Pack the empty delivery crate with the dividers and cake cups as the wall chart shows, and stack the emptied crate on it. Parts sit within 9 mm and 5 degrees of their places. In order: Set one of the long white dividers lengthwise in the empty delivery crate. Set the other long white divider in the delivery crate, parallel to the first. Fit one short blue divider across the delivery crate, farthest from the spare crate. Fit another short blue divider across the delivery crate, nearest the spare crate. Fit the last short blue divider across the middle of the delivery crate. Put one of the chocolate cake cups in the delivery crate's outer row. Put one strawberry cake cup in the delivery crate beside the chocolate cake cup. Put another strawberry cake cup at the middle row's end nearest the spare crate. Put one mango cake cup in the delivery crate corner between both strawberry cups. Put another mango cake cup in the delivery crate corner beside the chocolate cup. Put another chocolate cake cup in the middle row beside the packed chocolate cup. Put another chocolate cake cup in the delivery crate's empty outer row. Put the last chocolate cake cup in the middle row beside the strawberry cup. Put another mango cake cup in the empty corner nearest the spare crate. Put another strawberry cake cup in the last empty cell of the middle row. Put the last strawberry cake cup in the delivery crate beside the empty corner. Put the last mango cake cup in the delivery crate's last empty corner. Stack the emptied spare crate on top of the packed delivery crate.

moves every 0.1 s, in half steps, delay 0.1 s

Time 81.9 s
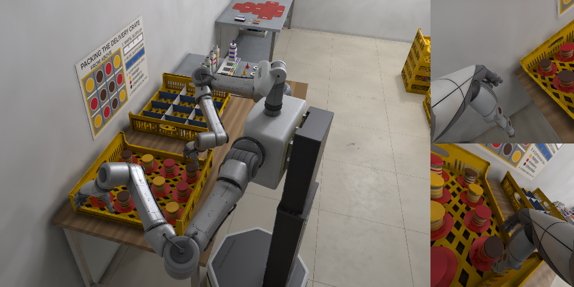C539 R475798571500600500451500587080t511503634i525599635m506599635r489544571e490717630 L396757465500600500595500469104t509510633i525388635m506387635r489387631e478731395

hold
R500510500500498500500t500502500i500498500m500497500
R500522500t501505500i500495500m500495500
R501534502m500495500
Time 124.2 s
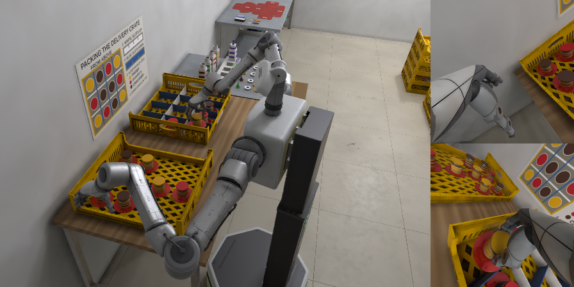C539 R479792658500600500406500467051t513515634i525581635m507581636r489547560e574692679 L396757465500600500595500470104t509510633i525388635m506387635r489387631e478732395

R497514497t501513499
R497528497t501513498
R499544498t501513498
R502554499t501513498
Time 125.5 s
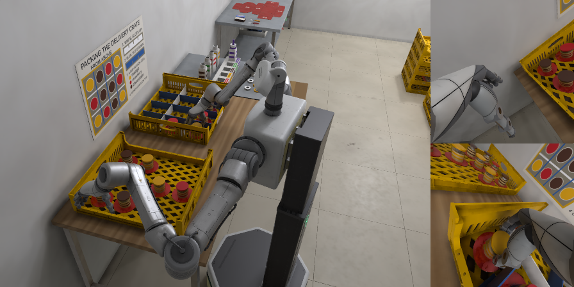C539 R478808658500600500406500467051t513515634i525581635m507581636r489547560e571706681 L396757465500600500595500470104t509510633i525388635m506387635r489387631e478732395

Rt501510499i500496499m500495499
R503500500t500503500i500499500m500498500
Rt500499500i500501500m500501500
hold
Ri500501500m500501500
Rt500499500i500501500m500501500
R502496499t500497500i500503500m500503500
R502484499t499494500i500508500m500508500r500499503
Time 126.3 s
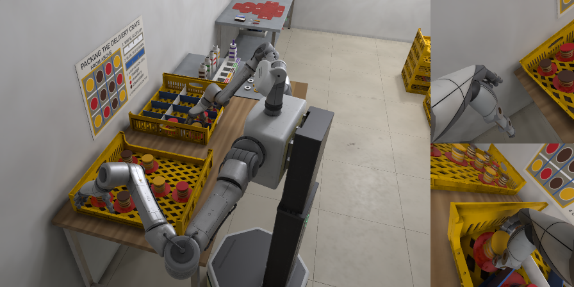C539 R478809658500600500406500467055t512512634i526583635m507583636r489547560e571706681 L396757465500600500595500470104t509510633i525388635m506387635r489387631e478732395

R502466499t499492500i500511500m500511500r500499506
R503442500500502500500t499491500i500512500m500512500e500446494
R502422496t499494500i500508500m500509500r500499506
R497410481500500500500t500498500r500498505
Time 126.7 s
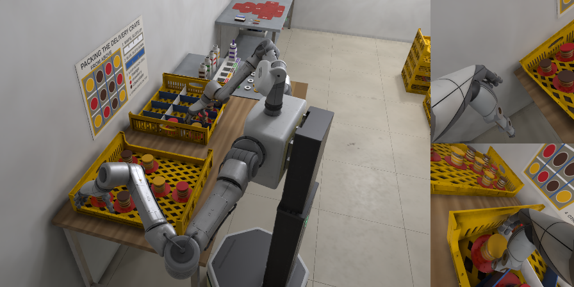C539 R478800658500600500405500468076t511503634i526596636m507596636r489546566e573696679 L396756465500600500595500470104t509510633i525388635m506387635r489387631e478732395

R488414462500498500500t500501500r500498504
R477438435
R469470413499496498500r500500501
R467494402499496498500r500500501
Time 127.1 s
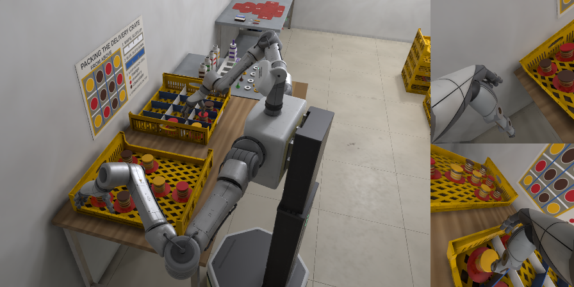C539 R475785650499600500406500467079t511503634i526598636m507599636r489543570e573690678 L396756465500600500595500470104t509510633i525388635m506387635r489387631e478732395

R464504399500496500500e438534502
R464508399501496502500e428538497
R465508397498496501500
R467508399498496501500
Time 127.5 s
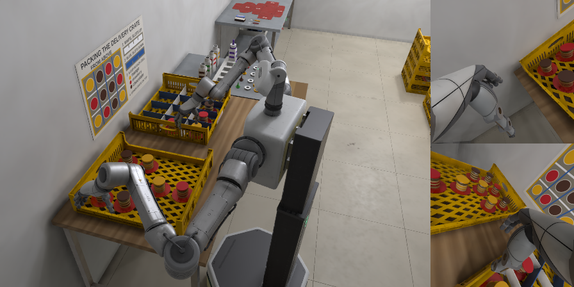C539 R466785626500600501407501464079t511503634i526598636m507599636r489543571e556699678 L395757465500600500595500470104t509510633i525388635m506387635r489387631e478732395

R467508402498494501500
R465510400
R465510400498496501500e410538467
R465508400501496502500e407530462
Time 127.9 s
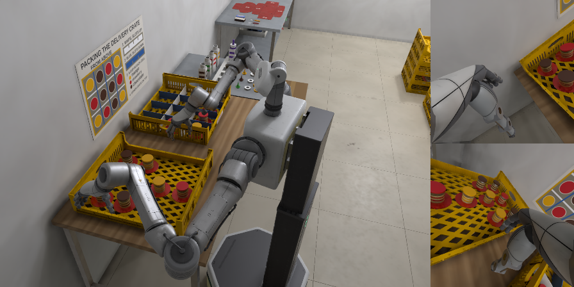C539 R458788604501600500408501461079t511503634i526598636m507599636r489543571e538708673 L396757465500600500595500470104t509510633i525388635m506387635r489387631e478732395

R465506400501496502500
R465508400498496501500
R467508402498496501500
R467508402500496503500e419528438
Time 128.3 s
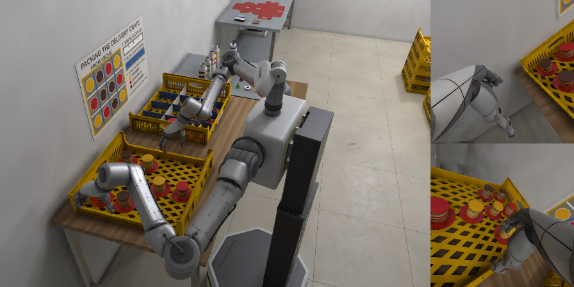C539 R450790582501600500409501458079t511503634i526598636m507599636r489543571e519715662 L395757465500600500595500470104t509510633i525388635m506387635r489387631e478732395

R467508402500496503500e419522433
R467508402498496501500
R468510403500496500500
R467508411
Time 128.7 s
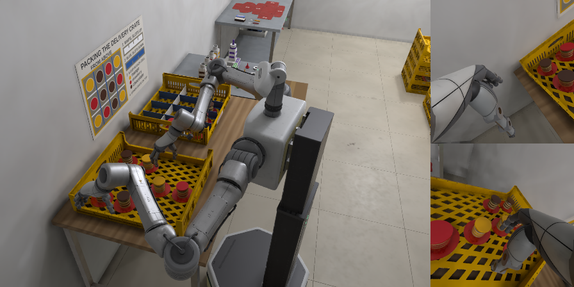C539 R442792561501600500410501455079t511503634i526598636m507599636r489543571e502719647 L395757465500600500595500470104t509510633i525388635m506387635r489387631e478732395

R476518425
R486524454
R496526480e490522480
R500518497
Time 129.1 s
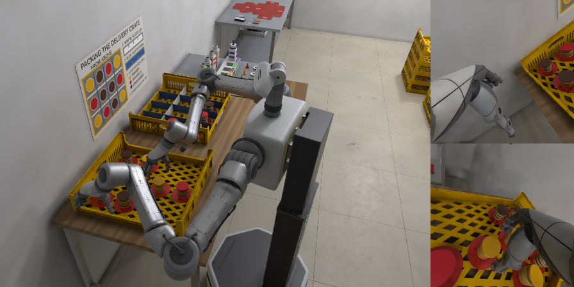C539 R437796547501600501411501455079t511503634i526598636m507599636r489543571e496724638 L395757465500600500595500470104t509510633i525388635m506387635r489387631e478732395

R503506500
hold
hold
R503508500498498501500t500501500i500499500m500499500
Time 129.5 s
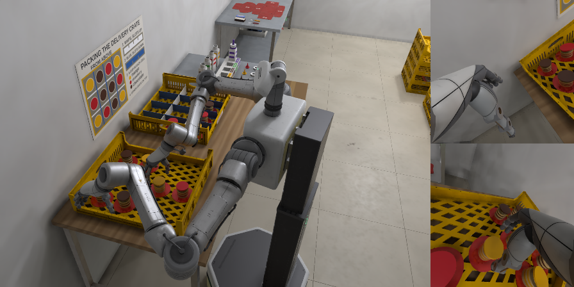C539 R437798547500600500411500455079t511503634i526598636m507599636r489543571e496725637 L396757465500600500595500469104t509510633i525388635m506387635r489387631e478732395

R506520500t501504500i500495500m500495500
R506534500
R503540500t501504500i500495500m500495500
R503536500t501504500i500495500m500495500
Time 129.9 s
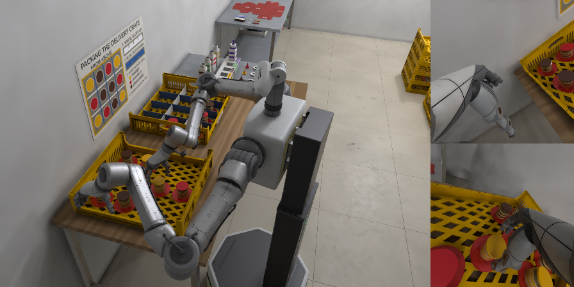C539 R437802547500600500411500454072t511506634i526594636m507595636r489543571e496729637 L396757465500600500595500470104t509510633i525388635m506387635r489387631e478732395

R503524503t501504500i500495500m500495499
R504512502t501504500i500495500m500495499
Rt501504500i500495500m500495500
Rt501505500i500495500m500495500
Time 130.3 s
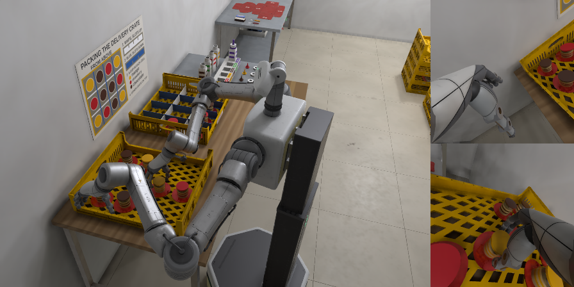C539 R438809547500600500411500454061t512511634i526588636m507589635r489543571e497734637 L395757465500600500595500470104t509510633i525388635m506387635r489387631e478732395

Ri500495500m500495500
Rt501504500i500495500m500495500
Rt500499500i500499500m500495500
Rt500501500i500499500m499500500
Rt500506500i499498500m500499500r500500499
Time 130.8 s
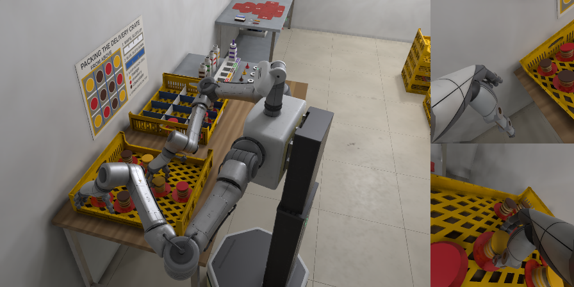C539 R438808547500600500411500454053t512513634i526583636m507582635r489543571e497734637 L395757465500600500595500470104t509510633i525388635m506387635r489387631e478732395

Rt501512499i499495499m500498499r500500497
Rt501513499i499494499m500495499
Rt500511499r500500497
Rt501512499i500492499m500494499r500500497
R503496500t500512499r500500497
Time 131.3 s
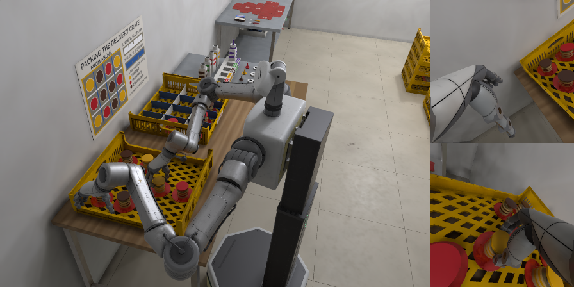C539 R438809547500600500411500454051t513516634i525583635m507583635r489544568e497734637 L395757465500600500595500470104t509510633i525388635m506387635r489387631e478732395

R503484500t500512499r500500497
R501466502t500513499i499493499r500501497
R504440507t500513498r500501497e494448508
R508418515t500513498r500501497e499428520
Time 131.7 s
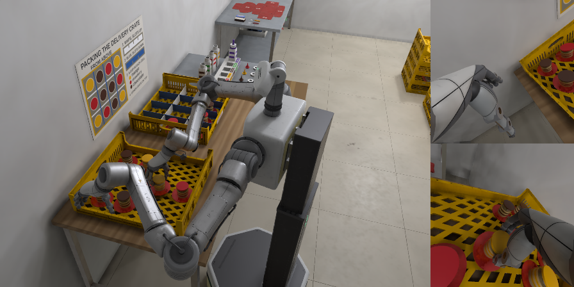C539 R438802547499600500411499454051t513515634i526582635m507582635r489544563e497729638 L395757465500600500595500470104t509510633i525388635m506387635r489387631e478732395

R514408531500504500500t500513498e511422533
R520410549500506500500t500512498r500501498e523428541
R525422571500510500500t500512499e542432556
R531440587499512498500t500513499r500502499
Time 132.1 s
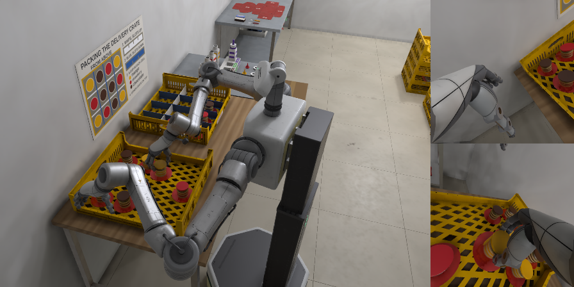C539 R441784557499600500409499458051t513515634i526582635m507582635r489545561e502714647 L395756465500600500595500469104t509510633i525388635m506387635r489387631e478731395

R535462597500514497500t500513499
R536474601502518499500t500513498
R537486606502522499500t500513498
R537494606500522500500t500513498e580488557
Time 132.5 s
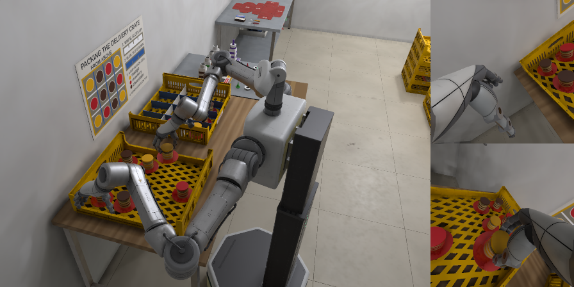C539 R448778578499600500405499470051t513516634i526582635m507582635r489547560e518709662 L395757465500600500595500469104t509510633i525388635m506387635r489387631e479731395

R537496606500522500500t500512499e581484549
R539496604502524499500t500512499
R539494604500524497500t500512499
R537494606500524497500t500513498
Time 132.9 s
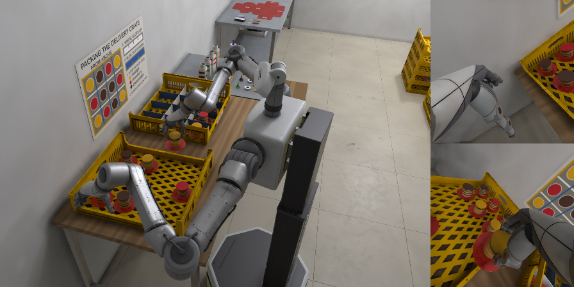C539 R456777601499600499401499487051t513515634i526582635m507582635r489547560e536706672 L395756465500600500595500470104t509510633i525388635m506387635r489387631e478732395

R537496606502524499500t500513498e582484529
R539496604500524500500t500513498e582480524
R539496604500524500500t500512499
R539498604502524499500t500512499
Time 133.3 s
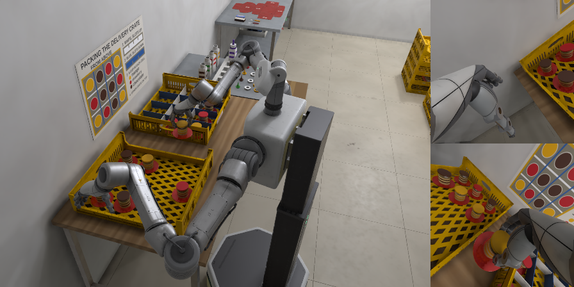C539 R463776623500600499400500505051t513515634i526582635m507582635r489547560e556702678 L396757465500600500595500469104t509510633i525388635m506387635r489387631e479731395

R536496604502524499500t500512499
R536494604500524500500t500513498
R537494603501522502500t500513498
R539494604503522500500t500513498e561480497
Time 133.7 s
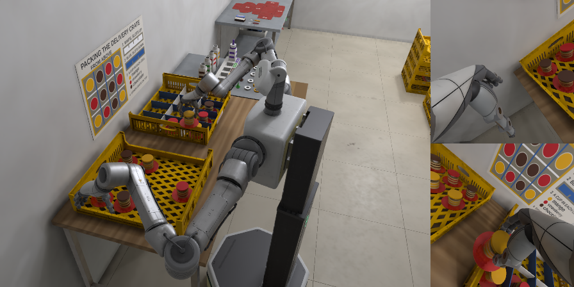C539 R471775646500600499402500522050t513516634i526582635m507582635r489547560e573699680 L396757465500600500595500469104t509510633i525388635m506387635r489387631e479731395

R537494603502524499500t500512499e558478497
R536494604500524500500t500512499e551484495
R536496604500524500500t500512499e546486494
R537496606500524500500t500513498
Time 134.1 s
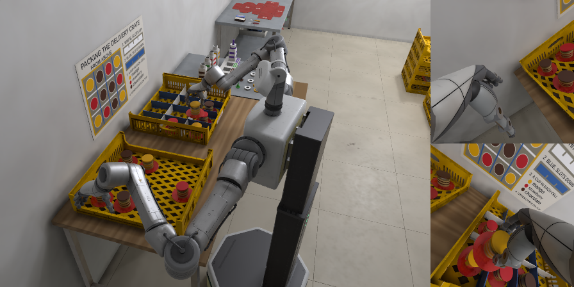C539 R478775668500600499408500539051t513515634i526582635m507582635r489547560e585695679 L396756465500600500595500469104t509510633i525388635m506387635r489387631e478732395

R537494603502524499500t500513498
R537494603502524499500t500513498
R536494601501524502500t500512499
R537494603501524502500t500512499
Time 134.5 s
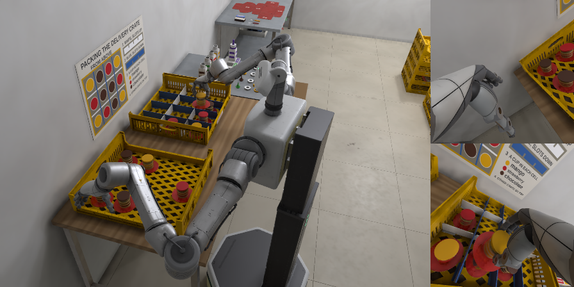C539 R486774691500600499416500555050t513516634i526582635m507582635r489547560e592694677 L396756465500600500595500470104t509510633i525388635m506387635r489387631e478732395

R537494603502524499500t500512499
R536494604502524499500t500513498e502496499
R535494603503522500500t500513498e499492498
R536494601503522500500t500513498e497498500
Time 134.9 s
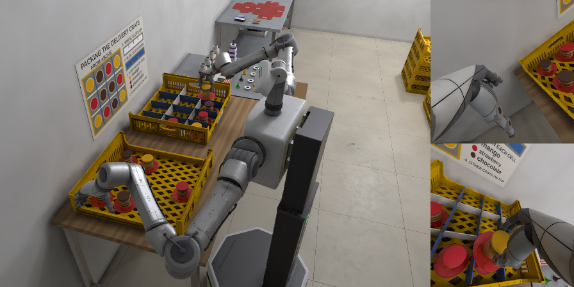C539 R493773713500600499427501568050t513516634i526582635m507582635r489547560e594692677 L396756465500600500595500470104t509510633i525388635m506387635r489387631e478732395

R537500603500520500500t500512499
R538508600500516500500t499512499
R534524596503514500500t499512499
R531544587503512500500t499513498
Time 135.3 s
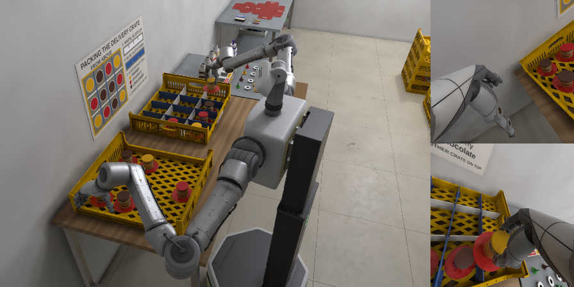C539 R501776735500600499436501577051t513515634i526582635m507582635r489547560e592694678 L396756465500600500595500469104t509510633i525388635m506387635r489387631e478732395

R523562565t499513498
R514570541503504500500t499513498
R507560517t499512499
R504542505t499512499
